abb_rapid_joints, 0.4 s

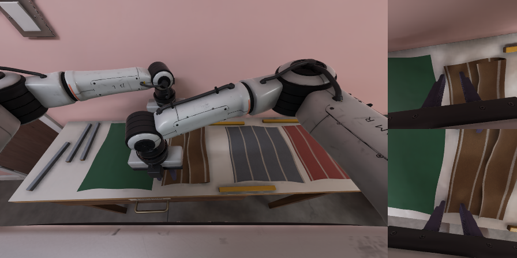R joints 89 -5 -100 101 87 -81 105, 292 93 820, 0 -1 -100, 3 -100 1, 40. L joints 86 25 -95 89 -93 83 -114, 485 93 821, 0 0 -100, 3 -100 0, 40. Torso joints 313. Base. Head 0 52. Camera 145 0 1275, 61 0 -79, 0 -100 0
T_ROB_R: MoveAbsJ [88.9,-5.0,-99.7,101.2,87.2,-81.1,104.9], vmax, fine, tool0;
T_ROB_R: g_MoveTo 39.6;
T_ROB_L: MoveAbsJ [86.3,24.8,-95.4,88.8,-93.1,82.9,-113.9], vmax, fine, tool0;
T_ROB_L: g_MoveTo 39.6;
Set_torso [313.1];
Set_base [0.0,0.0,0.0];
Set_head [0.0,52.1];

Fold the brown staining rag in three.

T_ROB_R: MoveAbsJ [88.4,-5.0,-100.3,101.1,86.5,-80.6,104.9], vmax, fine, tool0;
T_ROB_L: MoveAbsJ [85.8,24.7,-95.6,88.6,-93.5,82.5,-113.9], vmax, fine, tool0;
Set_base [0.1,0.0,0.0];
